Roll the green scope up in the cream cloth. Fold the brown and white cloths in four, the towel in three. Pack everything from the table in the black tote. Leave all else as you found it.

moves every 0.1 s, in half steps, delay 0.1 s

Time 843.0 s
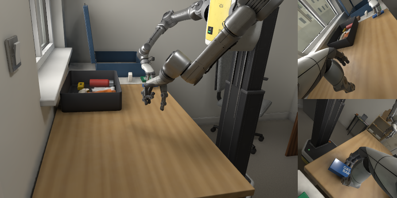C521 R511633671501600499545499411036t514523634i526575635m507576635r489545562e544522732 L515600498500600500575500434069t512492634i526407635m507406636r489456571e586491444

R502480500t500508499r500502499
R502462500500498502500t500508499
R502444498t500509498
R502432498t500509498e503450510
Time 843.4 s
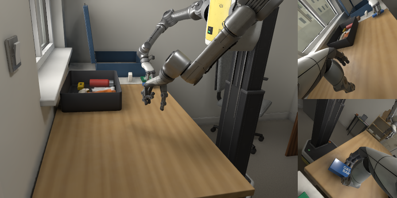C521 R511630671500600499545499411036t514523634i526575635m507575635r489547560e545520733 L515600498500600500575500434069t512492634i526407635m507406636r489456571e586491444

R493426493498502500500t500508498e497450506
R481426488498504500500t500508499
R466432482500504498500t500508499
R454440477500506498500t500508499
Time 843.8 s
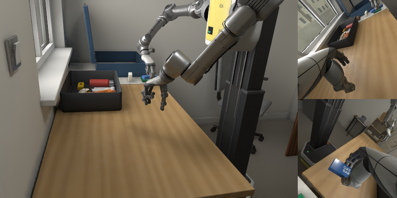C521 R509616670500600498544498410036t514523634i526575635m507576635r489547560e545509735 L515600498500600500575500434069t512492634i526407635m507406636r489456571e586491444

R446448473500508500500t500509499
R445454470500508500500t500509499
R441458468500506500500t500509498
R439462468500506500500t500508498
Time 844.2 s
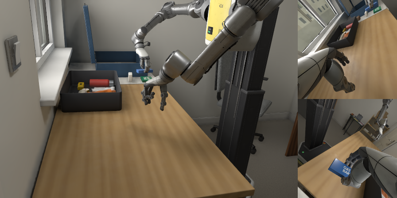C521 R499605665500600499540499408036t514523634i526575635m507576635r489547560e542507733 L515600498500600500575500434069t512492634i526407635m507406636r489456571e586491444

R437466468500508500500t500508498
R435470465500508500500t500508499e459512472
R433474465500508502500t500508499e455514467
R433476465500506502500t500508499e455516465
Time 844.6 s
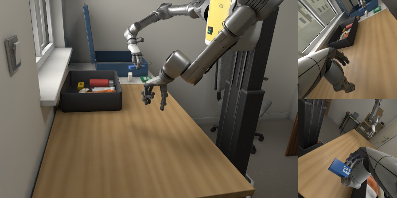C521 R485598658501600499535498406036t514523634i526575635m507576635r489547560e534509729 L515600498500600500575500434069t512492634i526407635m507406636r489456571e586491444

R433480465500506502500t500509499e454520461
R433484463500506502500t500509498e452522457
R433492465500508500500t500509498e454524455
R431496465500508500500t500508498e451524449
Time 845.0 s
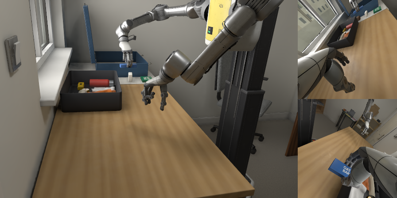C521 R471594651501600498531498405036t514523634i526575635m507576635r489547560e526513721 L515600498500600500575500434069t512492634i526407635m507406636r489456571e586491444

R431500465500506502500t500508499
R431504465500504502500t500508499
R433508465500504502500t500508499
R433512465500506502500t500509499
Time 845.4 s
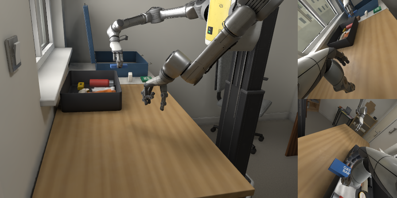C521 R454595642501600498527498404036t514523634i526575635m507575635r489547560e514519708 L515600498500600500575500434069t512492634i526407635m507406636r489456571e587491444

R433518465500506502500t500509499
R435524467502506502500t500509498
R444538472t500508498
R458552478500504502500t500508498e472532423
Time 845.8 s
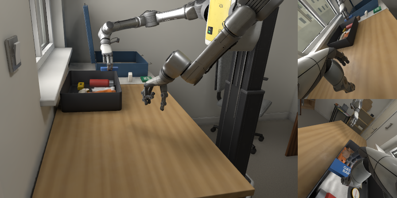C521 R442598636501600498523498403036t514523634i526575635m507576635r489547560e508524696 L515600498500600500575500434069t512492634i526407635m507406636r489456571e587491444

R473568485500504502500t500508499e481534430
R485572492t500508499
R496568500t500508499
R502558502t500509498
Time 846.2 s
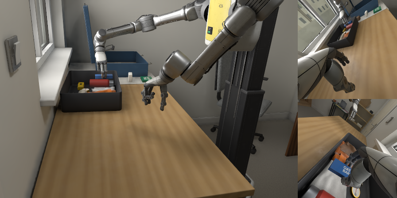C521 R435611632501600498521498402036t514523634i526575635m507575635r489547560e503531682 L515600498500600500575500434069t512492634i526407635m507406636r489456571e587491444

R504544502t500509498
R502530500t500508499
R502514500t500508499
Rt500508499
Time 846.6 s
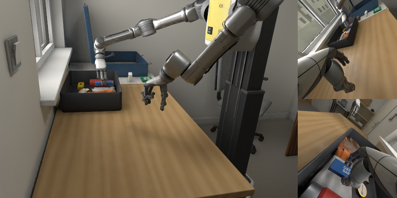C521 R434622632501600498521498402036t514523634i526575635m507576635r489547560e503536675 L515600498500600500575500434069t512492634i526407635m507406636r489456571e587491444

Rt500509498
Rt500509498
Rt500508499
Rt500508499
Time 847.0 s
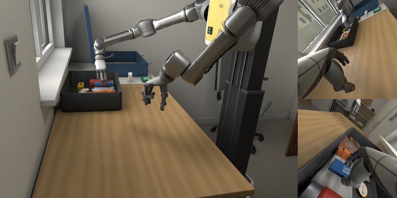C521 R434622632500600498521498402036t514523634i526575635m507576635r489547560e503537675 L515600498500600500575500434069t512492634i526407635m507406636r489456571e587491444

Rt500508499
R506496501t500509498
Rt500509498
Rt500508499
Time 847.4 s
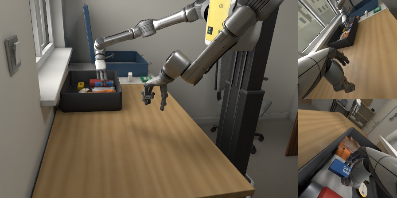C521 R434622632500600498521498402036t514523634i526575635m507575635r489547560e503537675 L515600497500600500575500434069t512492634i526407635m507406636r489456571e587491444

Rt500508499
Rt500508499
R504498500t500509498
R504502500t500509498
R504506502t500508498
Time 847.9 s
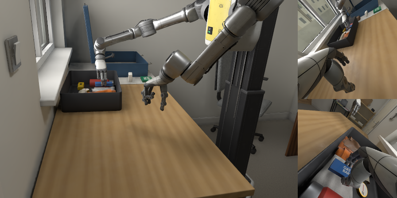C521 R435622632500600498521498402036t514523634i526575635m507575635r489547560e503537675 L515600498500600500575500434069t512492634i526407635m507406636r489456571e587491444

R504510502t500508499
R504510500t500508499
R504508500t500508499
R504508500500502500500t500509499
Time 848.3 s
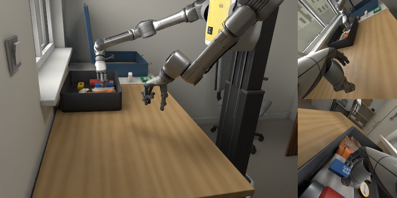C521 R435625632500600498521498402036t514523634i526575635m507575635r489547560e503538673 L515600498500600500575500434069t512492634i526407635m507406636r489456571e587491444

R504508502t500509499
R504508502t500508498
R502508502t500508498
R502508500t499508498
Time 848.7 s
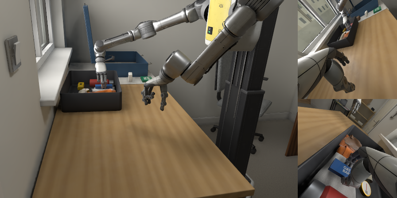C521 R434627633501600498520498402036t514523634i526575635m507576635r489547560e503539671 L515600498500600500575500434069t512492634i526407635m507406636r489456571e587491444

R504508500t499508499
R504508502t499508499
R506508503t499508499
R506506501t499509499m500496499
